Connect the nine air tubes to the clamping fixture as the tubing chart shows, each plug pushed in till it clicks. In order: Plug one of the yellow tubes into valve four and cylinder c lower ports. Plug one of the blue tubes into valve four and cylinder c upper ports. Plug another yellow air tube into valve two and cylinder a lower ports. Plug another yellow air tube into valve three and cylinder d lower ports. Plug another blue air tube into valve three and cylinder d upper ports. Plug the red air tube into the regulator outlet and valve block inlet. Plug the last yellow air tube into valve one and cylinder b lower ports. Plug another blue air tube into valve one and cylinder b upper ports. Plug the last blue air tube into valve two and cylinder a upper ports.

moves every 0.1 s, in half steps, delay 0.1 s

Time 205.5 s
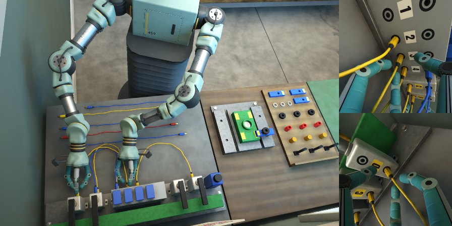C563 R436770293501546411484588546038t500453646i515509646m485509646e417718410 L486771299496536407528411465037t500547647i515491647m486492647e546717378

R496436546522516488500 L512436548527488492500
R497434553528520486500 L523432559535484495500
R497442553531526483500 L533436561538478498500
R499450549532528481500 L543446557538476503500e525444487
R501460544532530481500 L549460553538472507500
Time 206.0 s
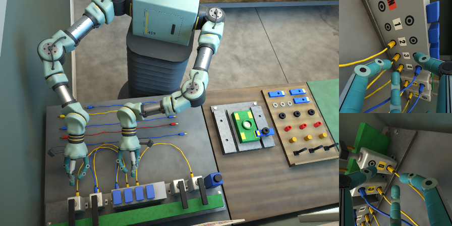C563 R434759302495560420500580560038t500453646i515509646m485509646e411704411 L490760310507554416529419450038t500547647i515491647m486492647e551707375

R500468541532532481500 L555468549537470511500
R503474540531532483500 L557474550535468515500
R503478540529534482500 L561478547532468516500
R503482540527534483500 L561482547531468515500
R501484539527534483500 L562486548530466517500
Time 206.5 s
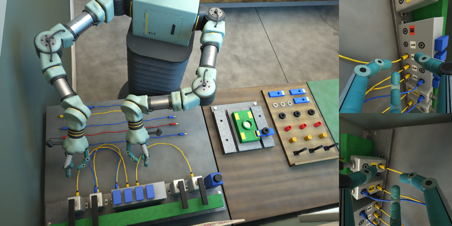C563 R434754311488577437525563573038t500453647i515509646m485509646e411693410 L501755320517574435548436440038t500547647i515491647m486492647e558697372

R499488539527536483500 L562488548528466516500
R499488539527536483500 L564490548527464518500
R500492541525536482500 L565492547527464518500
R500492541524536484500 L565494547527464518500
R498496540524538484500 L565496547525464517500
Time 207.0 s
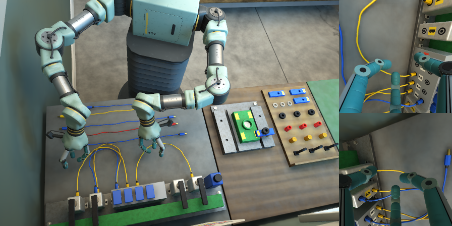C563 R433753319485589456551545573038t500453647i515509646m485509646e414687409 L514753330520587456569455444038t500547647i515491647m486492647e569691371

R498496540524538484500 L564498548525464519500
R498498542522538483500 L564500548523464518500
R499500543522538483500 L562502548523462518500
R499504545521538485500 L562504548521462517500
R498506542521540485500 L560506549521460517500
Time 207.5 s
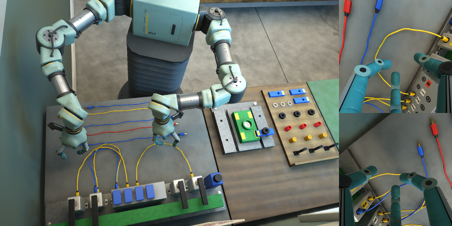C563 R432753328487596475574526562038t500453647i515509646m485509646e415684408 L527754340517596476587474458038t500547647i515491647m486492647e583688371

R498508542519540486500 L558508548519460517500
R496510542519542486500 L556510547516460518500
R496514542516542487500e507498494 L553514544515458515500
R496516540516542487500e505500498 L550518540515458515500
R498522536513544490500 L543524537514456514500
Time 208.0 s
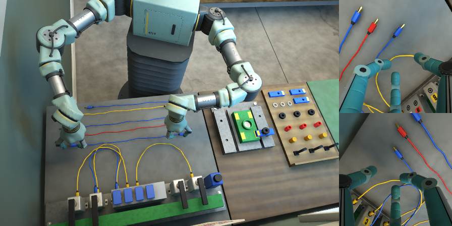C563 R432756337492599492591511539038t500453647i515509646m485509646e415684408 L538757350509599492598490484038t500547647i515491647m486492647e599687374

R498528532510544491500 L536528532511458511500
R497528523507538494500 L523528523506464507500
R498524514504528495500 L514524512503472503500
R499514508 L506514507501482503500
R500506504501508498500
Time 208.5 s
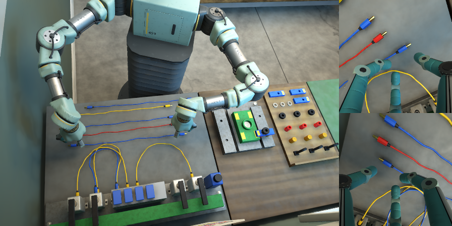C563 R431762341496600499599504514038t500453647i515509646m485509646e415685408 L544762355504600500599496509038t500547647i515491647m486492647e608691377

hold
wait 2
R501498503
L499498502
R499500502 L497498501
hold
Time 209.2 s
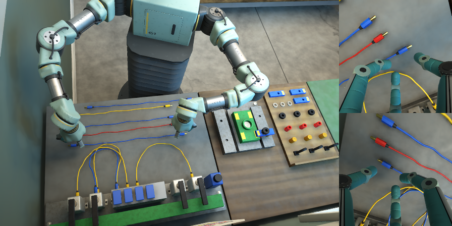C563 R431763341497600500599503512038t500453647i515509646m485509646e415685408 L544763355503600500599497512038t500547647i515491647m486492647e608691377

hold
hold
hold
R502518501499502502500 L500522504
R501540498499504502500 L500544504
R501556498500506500500 L500560506
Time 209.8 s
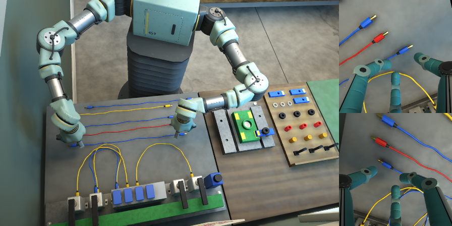C563 R431764341497600500599503511038t500453647i515509646m485509646e415686408 L544765355503600500599497512038t500547647i515491647m486492647e608692377

R501554498 L500558504
R502540501 L500546504501500498500
R501526503 L500534504
L501520503500500500500
R500504504499500502500 L501512503
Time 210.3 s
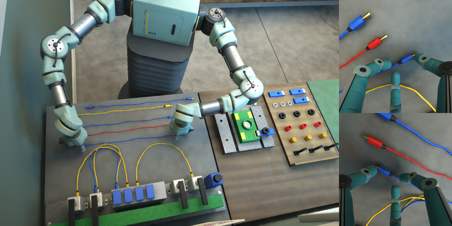C563 R431774340497600500600503509038t500453647i515509646m485509646e416693406 L544775356504600500599496512038t500547647i515491647m486492647e607699376

R501500503 L501506503
Lt500500499
hold
Lt500499499
hold
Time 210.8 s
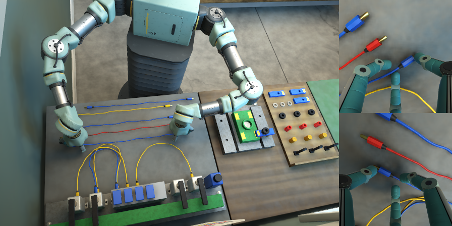C563 R431775340496600500600504509038t500453647i515509646m485509646e417693406 L544777356504600500599496512038t500547646i515491647m486492647e607700376

hold
Lt500499501
hold
R500496504 Lt500498502
hold
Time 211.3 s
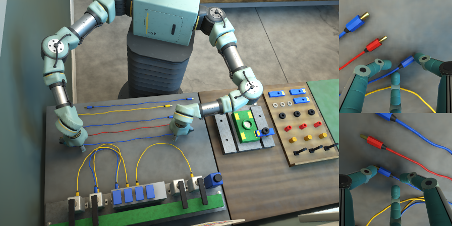C563 R431775341496600500600504509038t500453647i515509646m485509646e417693406 L544777356504600500599496512038t500547647i515491647m486492647e607700376

hold
Lt500499500
Lt500500499
Lt500500498
Lt500501497
